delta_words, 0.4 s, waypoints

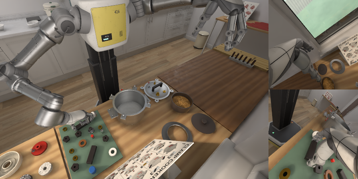R -297 677 380, 0 100 0, 74 0 67, 79, tips 11 4 134, 26 99 136, 7 99 135, -11 44 70. L 254 167 406, 0 100 0, -61 0 79, 104, tips 9 10 133, 25 -112 135, 6 -113 135, -11 -113 131. Base. Camera 703, 1 71 71, 100 -2 0

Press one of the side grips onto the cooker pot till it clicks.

R right 11 up 38 away 5 ccw 3 close 16t502537496i498482500m499481498r500500496 L right 1 tipaway 0 B500500500
